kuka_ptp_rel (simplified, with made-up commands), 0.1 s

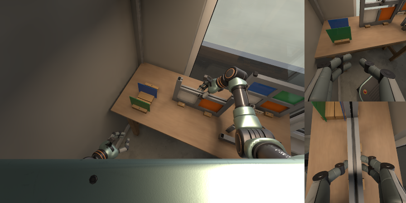R joints 23 18 66 41 -81 15, 573 -292 975, 19 39 -90, 91 -42 1, 23, tips 0 -22 144, 12 19 146, -12 19 146. L joints -47 3 118 51 -35 20, 298 142 975, 64 -45 -62, -62 -78 -7, 18, tips 0 18 145, 12 -17 146, -12 -17 146. Torso joints 940. Base. Head 0 61. Camera 118 -1 1684, 48 0 -87, 0 -100 0

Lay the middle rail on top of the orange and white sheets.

R: PTP_REL {A1 0.23, A2 -0.20, A3 -1.36, A4 -0.07, A5 0.89, A6 -0.73}
R: GRIP(8.4)
